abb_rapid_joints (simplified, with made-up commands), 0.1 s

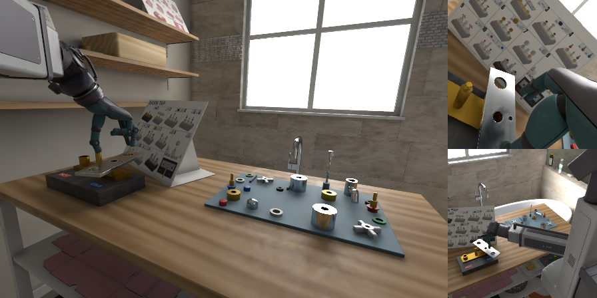R joints -49 90 48 -31 -65 57, 511 418 142, 2 2 -100, 100 -1 2, 78, tips 15 1 122, 23 94 122, 6 94 123, -9 31 78, -18 32 70. Torso joints 705. Base. Camera 172 -153 273, 83 52 -22, 54 -84 3
MoveAbsJ [-49.0,89.5,48.4,-30.5,-65.3,56.8], v10, fine, tool0;
g_MoveTo 78.3;
Set_thumb [15.3,0.8,122.0];
Set_index [23.4,93.8,121.9];
Set_middle [6.3,94.5,122.7];
Set_ring [-8.5,31.2,78.4];
Set_little [-18.1,32.3,70.1];
Set_torso [705.1];
Set_base [0.0,0.0,0.0];

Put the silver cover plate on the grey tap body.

MoveAbsJ [-50.5,89.6,63.9,-33.9,-71.7,66.5], v800, fine, tool0;
g_MoveTo 78.6;
Set_thumb [15.2,0.8,122.0];
Set_index [23.5,93.8,122.3];
Set_middle [6.3,94.3,122.7];
Set_ring [-8.7,31.5,77.3];
Set_little [-17.5,32.8,70.6];
Set_base [-0.1,-0.1,0.0];
